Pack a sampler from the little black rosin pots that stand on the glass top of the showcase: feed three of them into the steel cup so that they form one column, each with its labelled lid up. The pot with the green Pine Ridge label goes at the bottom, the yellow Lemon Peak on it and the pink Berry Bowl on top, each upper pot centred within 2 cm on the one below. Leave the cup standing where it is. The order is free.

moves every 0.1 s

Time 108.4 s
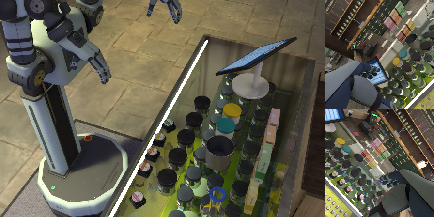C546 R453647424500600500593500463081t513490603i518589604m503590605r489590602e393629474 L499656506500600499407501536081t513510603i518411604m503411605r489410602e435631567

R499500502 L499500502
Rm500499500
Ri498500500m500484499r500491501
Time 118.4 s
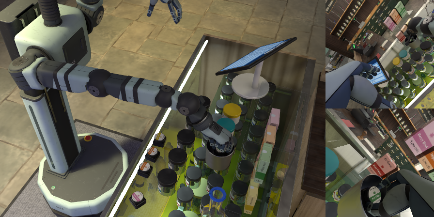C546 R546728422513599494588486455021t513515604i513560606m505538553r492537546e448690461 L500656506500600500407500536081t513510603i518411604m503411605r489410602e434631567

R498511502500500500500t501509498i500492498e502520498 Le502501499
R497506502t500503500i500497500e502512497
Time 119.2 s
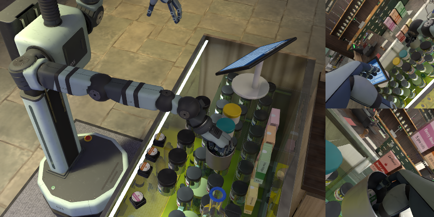C546 R546731422513599494588486455024t513513605i513562606m505538553r492537546e448694461 L499656506500600500407501536081t513510603i518411604m503411605r489410602e434631567

R497500502
R497497502
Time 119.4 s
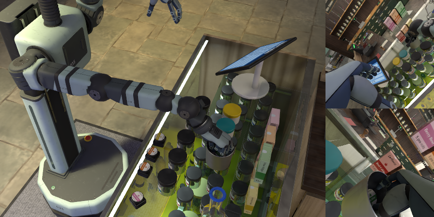C546 R546731422513599494588486455024t513514605i513562606m505538553r492537546e448694461 L499656506500600500407501536081t513510603i518411604m503411605r489410602e434631567

R497493502t500501500
R496495502i500501500m500499504r500499504e501492501
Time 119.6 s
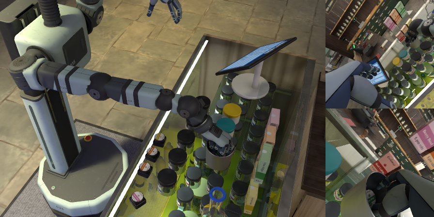C546 R546730422513599494588486455023t513514605i513562606m505538553r492537546e448693461 L499656506500600500407500536081t513510603i518411604m503411605r489410602e434631567

Rm500498506e501493501
Rt499501500m500499506r500499504
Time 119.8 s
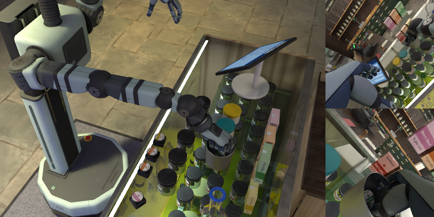C546 R546729422513599494588486455023t513514605i513563606m505536556r492536549e448691461 L499656506500600500407501536081t513510603i518411604m503411605r489410602e434631567

Rm500500505r500499504
R498499502r500499504
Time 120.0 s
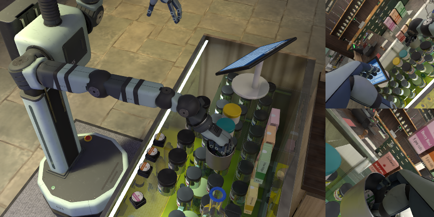C546 R546730423513599494588486455022t513515605i513563606m505536559r492535551e448691461 L499656506500600500407501536081t513510603i518411604m503411605r489410602e434631567

R497491502m500500502r500499504
R496483502
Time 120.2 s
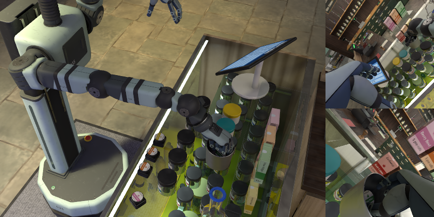C546 R546728423513599494588486455022t513515605i513563606m505536561r492534554e448691461 L500656506500600500407500536081t513510603i518411604m503411605r489410602e434631567

R495477502499500499500m500500501
R495476503
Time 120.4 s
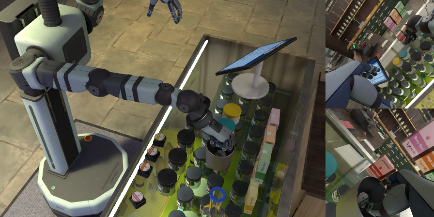C546 R546723423513599493588485455022t513515605i513563606m505536562r492534555e448687462 L500656506500600500407500536081t513510603i518411604m503411605r489410602e434631567

R491480505
R486487506
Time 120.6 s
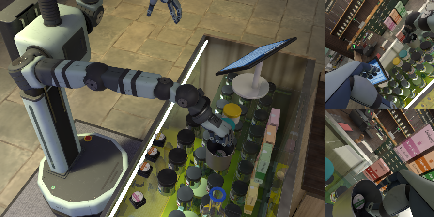C546 R544719423514599493588485456022t513515605i513563606m505536562r492534555e446681463 L499656506500600500407500536081t513510603i518411604m503411605r489410602e434631567

R483489507
R482491507t500499500i500501500
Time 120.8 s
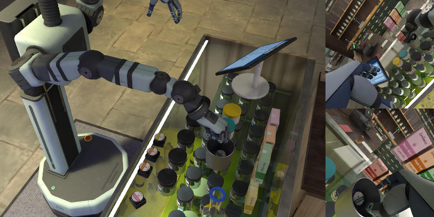C546 R541716424514599493588484456022t513515605i513563606m505536562r492534555e443671464 L499656506500600500407500536081t513510603i518411604m503411605r489410602e434631567

R474495510501500502500t500497500i500503500e485465512
R463499514501500504500e479459516
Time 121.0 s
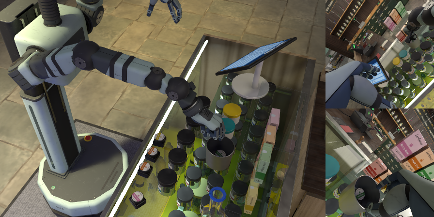C546 R537715427513599494589485456023t513514605i513564606m505536562r492534555e440663467 L499656506500600500407500536081t513510603i518411604m503411605r489410602e435631567

R454501517502501504500e474458517
R449503520502501504500t500498500i499502500e471462517
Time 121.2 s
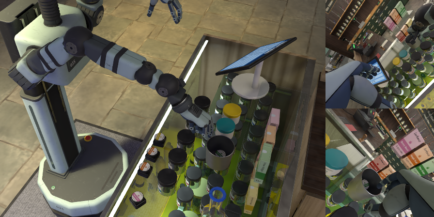C546 R527715430511599495589488455026t513513605i513566606m505536562r492534555e434653471 L500656506500600500407500536081t513510603i518411604m503411605r489410602e435631567

R447504520502500504500t500498500i499502500
R447505520502500504500t500497500i500503500
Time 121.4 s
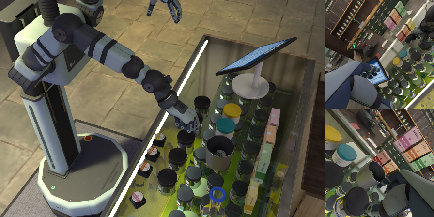C546 R516715435508600496589491455027t512512605i512567606m505536562r492534555e427645474 L499656506500600500407501536081t513510603i518411604m503411605r489410602e434631567

R451510519502500504500
R456516518502500504500t500496500i500503500
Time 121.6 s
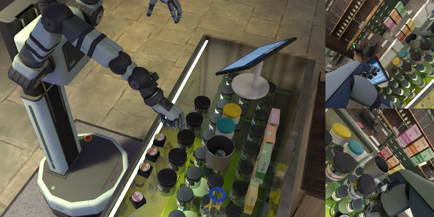C546 R505717439506600497589493455030t512510605i513569606m505536562r492534555e420640478 L499656506500600500407500536081t513510603i518411604m503411605r489410602e435631567

R468520513501500503500t500497500
R482521507
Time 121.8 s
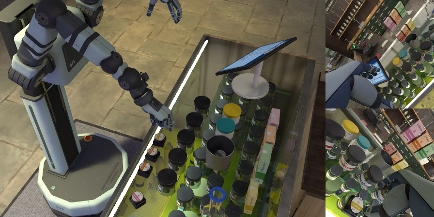C546 R499720441504600498589495455032t512509605i513570606m505536562r492534555e417637480 L499656506500600500407500536081t513510603i518411604m503411605r489410602e435631567

R493517503
hold
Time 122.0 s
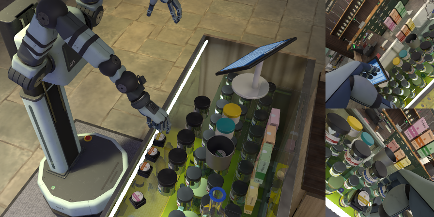C546 R496725442504600498589496455033t512507605i512571606m505536562r492534555e418638479 L499656506500600500407501536081t513510603i518411604m503411605r489410602e435631567

hold
hold
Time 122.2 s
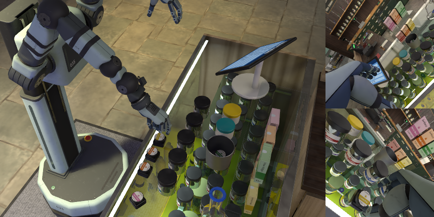C546 R496726442503600498589496455033t512507605i512571606m505536562r492534555e418638479 L500656506500600500407500536081t513510603i518411604m503411605r489410602e435631567

hold
hold
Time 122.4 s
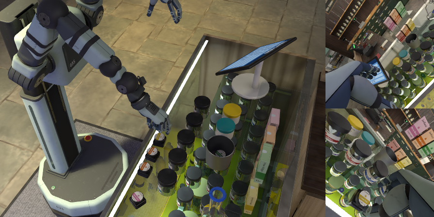C546 R496725442503600498589496455033t512507605i512571606m505536562r492534555e418638479 L499656506500600500407501536081t513510603i518411604m503411605r489410602e435631567

hold
R500501500
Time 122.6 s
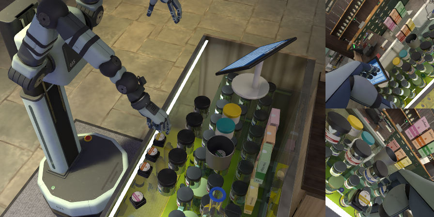C546 R496725442503600498589496455033t512507605i512571606m505536562r492534555e418638479 L499656506500600500407501536081t513510603i518411604m503411605r489410602e435631567

R500500500
R500500500
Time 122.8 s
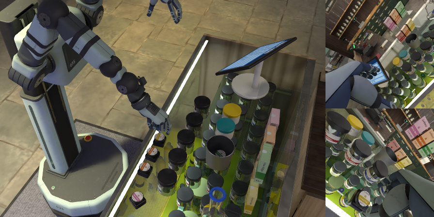C546 R496725442503600498589496455033t512507605i512571606m505536562r492534555e418638479 L500656506500600500407500536081t513510603i518411604m503411605r489410602e435631567

hold
hold
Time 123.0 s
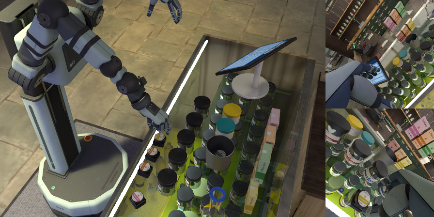C546 R497725442503600498589496455033t512507605i512571606m505536562r492534555e418638479 L499656506500600500407501536081t513510603i518411604m503411605r489410602e435631567

R499507501
R500514501t500501500
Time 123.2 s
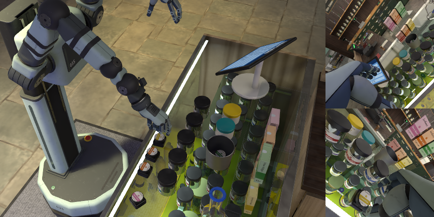C546 R496727442503600498589496455033t512507605i512571606m505536562r492534555e419638479 L499656506500600500407501536081t513510603i518411604m503411605r489410602e435631567

R500517501t500503500i500499500
R500517501t501507500i501495500m500500498r500500499
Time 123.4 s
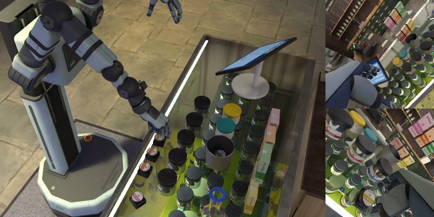C546 R497731442503600498589496455032t512509605i512570606m505536562r492534555e421640478 L500656506500600500407501536081t513510603i518411604m503411605r489410602e435631567

R499516501t500502500i500499500m500501500r500500501
R499512501t500502500i500499500m500500501r500500501
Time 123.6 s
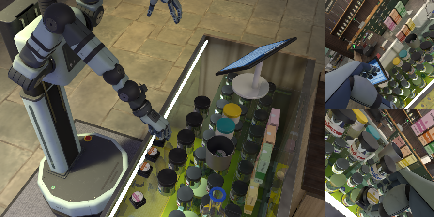C546 R497734442503600498589496455028t513512605i513568606m505537561r492534555e422641478 L500656506500600500407500536081t513510603i518411604m503411605r489410602e435631567

R499507501t500507499i500495499m501500500r500500499
R499503501t500502500i500497500m500500501r500499500
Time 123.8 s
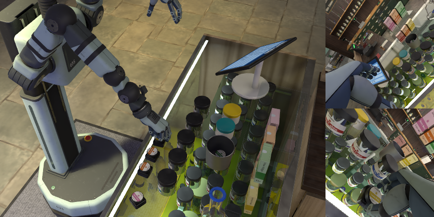C546 R497736442503600498589496455024t513515604i513565605m506537562r492534555e423642477 L499656506500600500407501536081t513510603i518411604m503411605r489410602e435631567

R499501501t500504500i500495500r500499500
Rt500503500i500495500r500500501
Rt500504500i500494500
